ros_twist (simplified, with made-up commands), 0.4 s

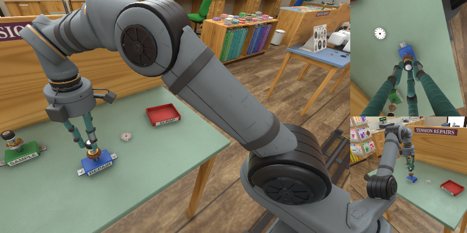R 618 274 983, -1 0 -100, -95 -32 1, 29. Base. Camera 200 292 1400, 58 -49 -65, -59 -80 7

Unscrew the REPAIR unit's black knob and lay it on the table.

twist: {linear: {x: 0.000, y: -0.001, z: 0.000}, angular: {x: 0.00, y: -0.02, z: 2.00}}
gripper: {position: 0.019}
cmd_vel: {linear: {x: 0.000, y: 0.000}, angular: {z: 0.000}}
